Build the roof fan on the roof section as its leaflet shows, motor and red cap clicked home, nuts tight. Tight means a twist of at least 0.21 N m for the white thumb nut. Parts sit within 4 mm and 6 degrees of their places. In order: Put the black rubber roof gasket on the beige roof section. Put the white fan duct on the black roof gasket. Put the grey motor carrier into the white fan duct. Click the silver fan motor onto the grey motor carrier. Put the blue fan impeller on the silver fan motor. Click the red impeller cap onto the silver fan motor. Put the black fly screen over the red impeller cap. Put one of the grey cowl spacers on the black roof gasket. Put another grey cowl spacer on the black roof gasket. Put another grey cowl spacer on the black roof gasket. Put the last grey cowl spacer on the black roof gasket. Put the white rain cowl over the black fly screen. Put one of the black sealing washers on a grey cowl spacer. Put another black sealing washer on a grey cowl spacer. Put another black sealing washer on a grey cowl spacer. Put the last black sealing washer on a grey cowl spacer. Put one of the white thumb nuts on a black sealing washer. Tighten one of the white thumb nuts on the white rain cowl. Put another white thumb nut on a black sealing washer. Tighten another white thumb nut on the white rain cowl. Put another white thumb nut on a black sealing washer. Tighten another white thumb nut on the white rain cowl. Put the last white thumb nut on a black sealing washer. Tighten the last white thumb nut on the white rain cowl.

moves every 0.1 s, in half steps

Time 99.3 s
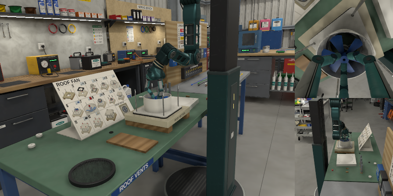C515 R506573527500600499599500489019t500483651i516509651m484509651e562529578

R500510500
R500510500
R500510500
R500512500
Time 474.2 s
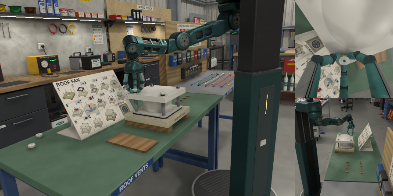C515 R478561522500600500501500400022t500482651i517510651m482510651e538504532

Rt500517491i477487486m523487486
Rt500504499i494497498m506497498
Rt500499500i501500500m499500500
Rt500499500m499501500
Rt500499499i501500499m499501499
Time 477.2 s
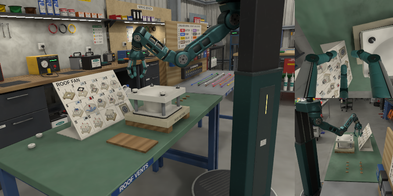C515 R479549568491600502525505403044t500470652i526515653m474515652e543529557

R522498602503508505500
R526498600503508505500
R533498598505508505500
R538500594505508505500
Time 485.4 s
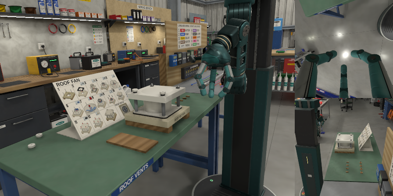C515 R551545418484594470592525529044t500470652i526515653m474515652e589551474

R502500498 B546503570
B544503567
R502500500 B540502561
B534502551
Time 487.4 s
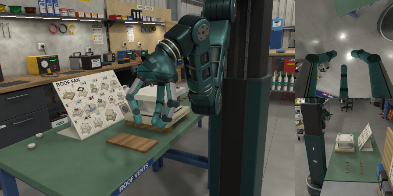C515 R492545367479594473596525514044t500470652i526515653m474515652e539551417

B559495419
B559495420
B558495422
B556495426
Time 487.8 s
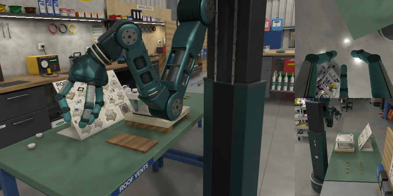C515 R448545377473594479596525490044t500470652i526515653m474515652e506551413

B553496430
B549496436
B545497441
R504498501 B540497448
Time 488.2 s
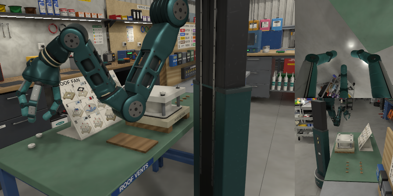C515 R414545392470594485592525470044t500470652i526515653m474515652e477551416

B534498455
B529498463
B523498471
B516499480
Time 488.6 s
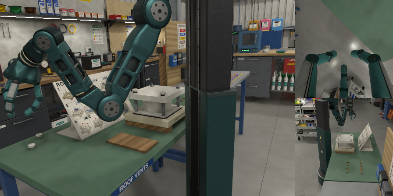C515 R396546404468594489588525460044t500470652i526515653m474515652e461551420

R504498499 B508499490
hold
hold
hold
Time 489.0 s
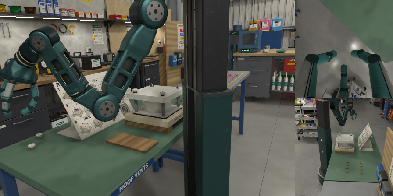C515 R393545406468594489587525458044t500470652i526515653m474515652e459551421

hold
hold
hold
hold
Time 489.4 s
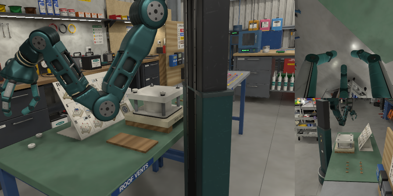C515 R392545406468594489587525458044t500470652i526515653m474515652e459551421

hold
R493510515500502498500
R484524532503504496500
R475536548503508492500
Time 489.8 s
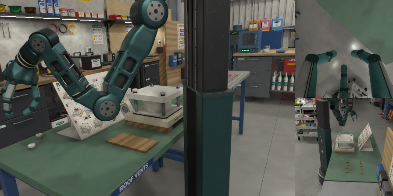C515 R391548410469595491587524457044t500470652i526515653m474515652e459551423

R470546562504510491500
R467552571504510491500
R466554575504512491500
R464556577504512489500
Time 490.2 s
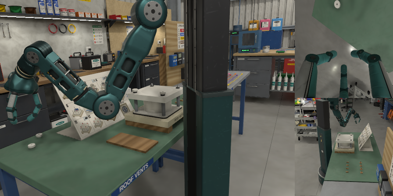C515 R384559425476597496585519450044t500470652i526515653m474515652e458553431

R464556577502510488500
R464554575502510490500
R464556575502510490500
R464556577502508490500
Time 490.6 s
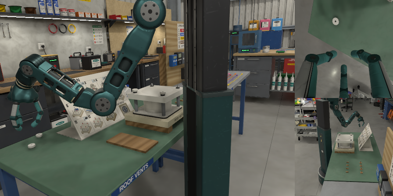C515 R377570440484599498582512445044t500470652i526515653m474515652e455551438

R462554576502508490500
R462554576502508488500
R464554575502506490500
R467552571502506490500
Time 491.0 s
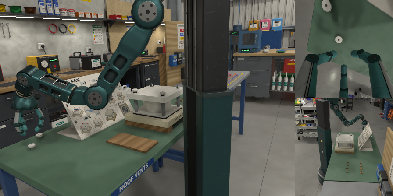C515 R369583457494600500580505440044t500470652i526515653m474515652e449547445

R470546562501506492500
R475534546501504494500
R484522532
R491508515
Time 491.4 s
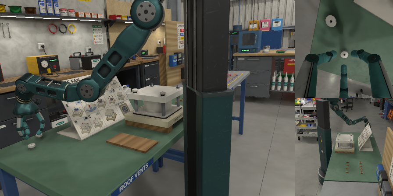C515 R364592469500600500578500437044t500470652i526515653m474515652e442541450

hold
R500500500500500500500
R500500500
hold
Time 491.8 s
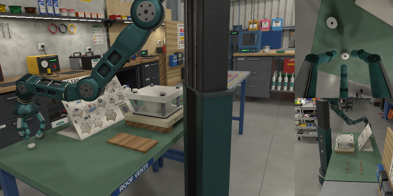C515 R363593470500600500578500437044t500470652i526515653m474515652e442541450

hold
hold
R502514490
R502528480
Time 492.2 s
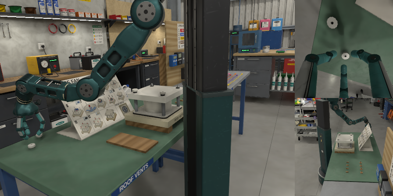C515 R363594470500600500578500437044t500470652i526515653m474515652e442541450

R502536478
R501538482
R502536490
R500530498
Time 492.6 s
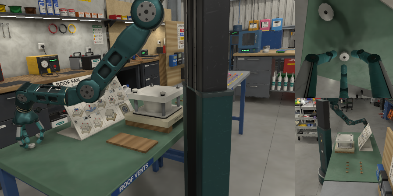C515 R363601466500600500578500437044t500470652i526515653m474515652e443542448

R500516500
R500504500
hold
Rt500502500i497498500m502499500
Rt500508500i492495500m507496500
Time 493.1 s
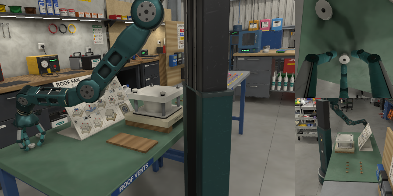C515 R363604466500600500578500437043t500470652i526515653m474515652e443542448

Rt500512500i489494500m510494500
Rt500506500i498499499m505497500
Rt500507497i489494495m510494496
Rt500516492i478487487m521488488
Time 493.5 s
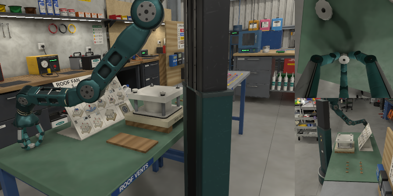C515 R363604466500600500578500437027t500479652i519511652m481511653e443542448

Rt500523488i470483481m529483481
Rt500522488m529484481
Rt500522488i472483481m529483480
Rt500523487i471483480
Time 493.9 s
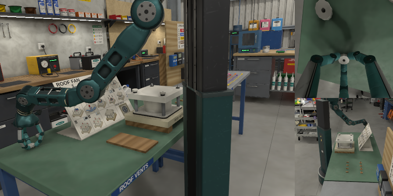C515 R363604466500600500578500437023t500481651i517510651m482510652e443542448

Rm530483479
Rt500524487i470483479m530482478
Rt500524486i469482478
R500496500t500525486m532482477
R500480500
R502460500
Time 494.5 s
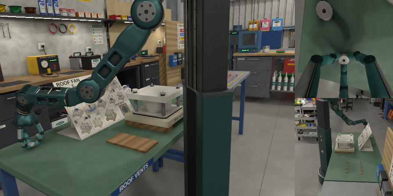C515 R363602466500600500578500437022t500481651i517510651m482510651e443542448

R508434503501502504500
R513414506503504507500
R515404507502504509500
R517400509502502511500
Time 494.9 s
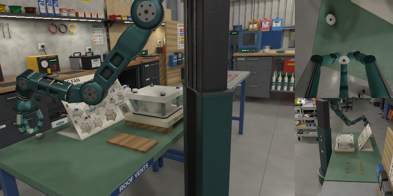C515 R365584467495600501576505436022t500481651i517510651m482510651e446544448

R519400510502502511500
R521402510502504511500
R529412518504506513500
R544422524503508517500
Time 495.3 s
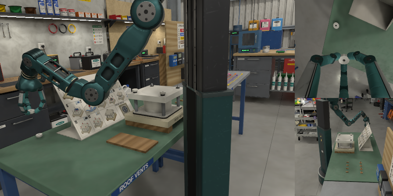C515 R369566469486599503574513434022t500481651i517510651m482510651e447545449

R561432534504512521500
R572440540506516523500
R576442542505518519500
R577444545505518517500
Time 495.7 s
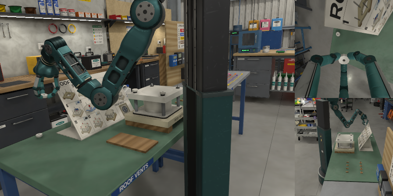C515 R385549478469595510562528427022t500481651i517510651m482510651e455551451

R581458547506520513500
R585478548504522511500
R585504548503524507500
R585528548501524504500
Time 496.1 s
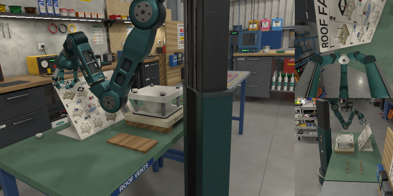C515 R403544488462591518547536419022t500481651i517510651m482510651e464555453

R581544547500524500500
R579550545497526495500
R577552545495526493500t500525485m532481476
R575552546494526491500
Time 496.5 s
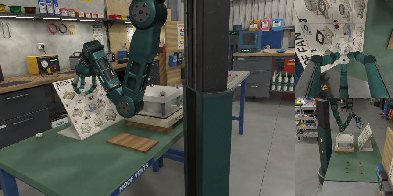C515 R421554498468592523531533411022t500481651i517510651m482510651e479561452

R571548544492528490500
R566544539492526488500
R553536530492520488500
R540528524492516490500
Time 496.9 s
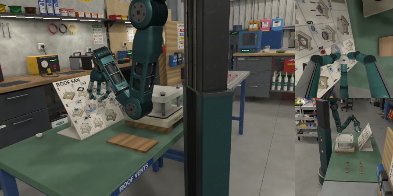C515 R435564507479595521517525405022t500481651i517510651m482510651e486563452

R534524523491514492500
R536524523491514492500
R535522521492514490500
R533522520490514490500
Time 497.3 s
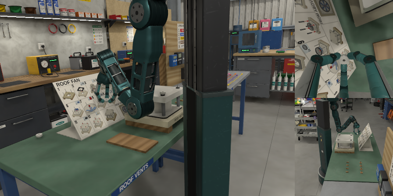C515 R443569512487598516508517402022t500481651i517510651m482510651e487563453

R529520520489512492500
R525518517489512492500
R525516517488512490500
R527516517486512489500
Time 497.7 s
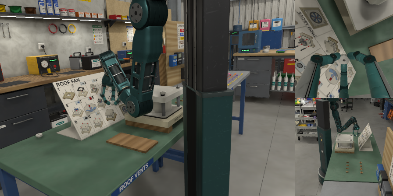C515 R450574515495600508499508400022t500481651i517510651m482510651e486562457

R524514515485508491500
R516512511489506492500
R509506506
hold
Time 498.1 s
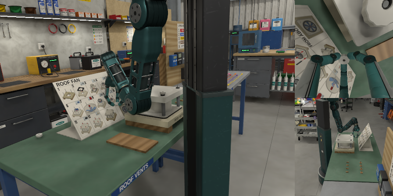C515 R454576518500600500494500400022t500481651i517510651m482510651e485561460

hold
hold
R498496500
R498486500e498486502
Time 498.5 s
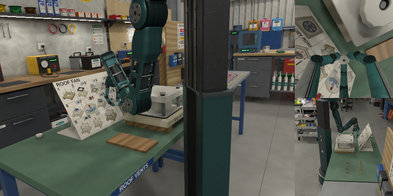C515 R454576517500600501494501400022t500481651i517510651m482510651e485561460

R500472500e500470500
R500460500e500460502
R500450500e495458507
R500452500e495458505
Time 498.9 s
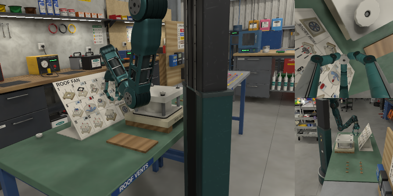C515 R454567517500600501494501400022t500481651i517510651m482510651e484553461

R500458500e498458502
R500460500e500458500
R500460500e500458500
R500460500e500458500
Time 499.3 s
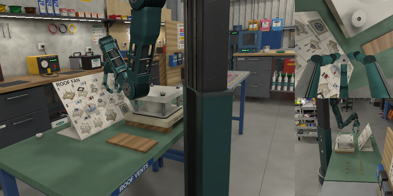C515 R454558518500600501494501400022t500481651i517510651m482510651e484544461

R500460500e500458500
R500458500e500458502
R500460500e500460500
R500466500e502462498
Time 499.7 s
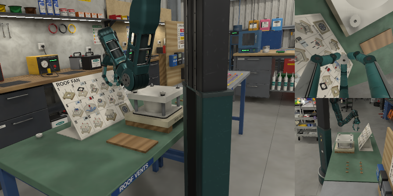C515 R454549518500600501494501400022t500481651i517510651m482510651e484535461

R500474500e505464493
Ri469482479m533481475e505478495
hold
R500500498
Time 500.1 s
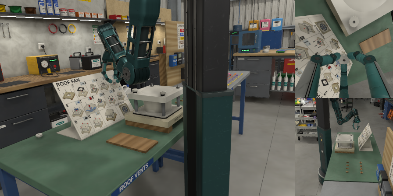C515 R454546518500600501494501400022t500481651i517510652m482510651e485530460

hold
R500498500
R502498500
R512500510500506500500
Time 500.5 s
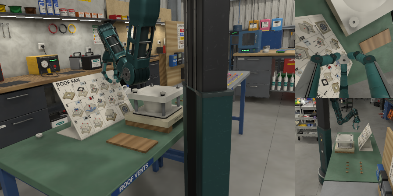C515 R454546518500600501494501400022t500481651i517510652m482510651e485530460

R526502523500512500500
R544504539498518500500
R559504554500524500500
R570506564500528500500
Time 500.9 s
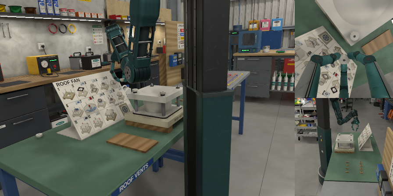C515 R463547525500600500481500402022t500481651i517510652m482510651e487530464

R575506567500528500500
R576506565500528500500
R575506567502526500500
R575506567500524498500
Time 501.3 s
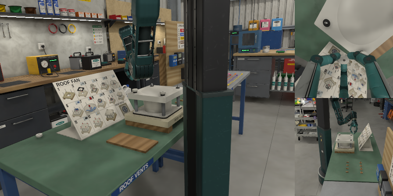C515 R480548540499600499461499408022t500481651i517510652m483510651e490527472

R575506567500524498500
R570506562502522498500
R563508556502518500500
R542516536502512500500
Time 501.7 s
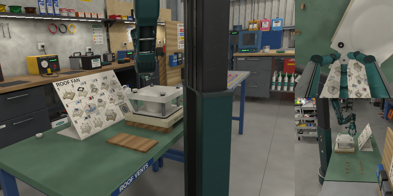C515 R496550555499600499445499416022t500481651i517510652m483510651e494523482

R518526515
R502522500
R498508498
hold
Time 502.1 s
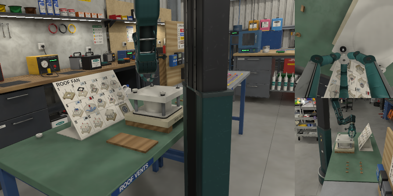C515 R497554556499600500445499417022t500481651i517510652m483510651e495524482

R500500500
hold
R504500501
R508502501
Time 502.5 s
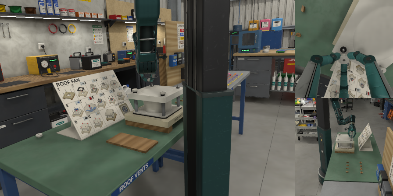C515 R498554556499600500445500417022t500481651i517510652m483510651e495524482

R510504500498500500500
R512502500
R512502502
R510504502
